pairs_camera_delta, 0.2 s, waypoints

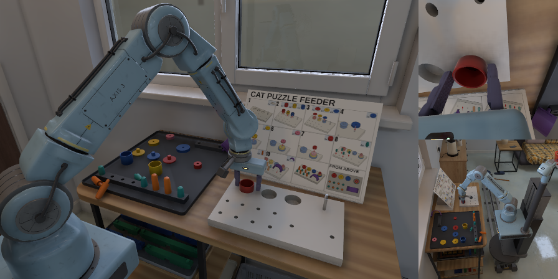R 94 133 835, 4 90 44, -91 -15 39, 55. Base. Camera 532, -3 -90 -44

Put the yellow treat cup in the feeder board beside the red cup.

position x=-2 y=-9 z=-3 rotation rx=+0.0 ry=+0.0 rz=+0.0 | base forward=+0 left=+0 turn_left=+0.0
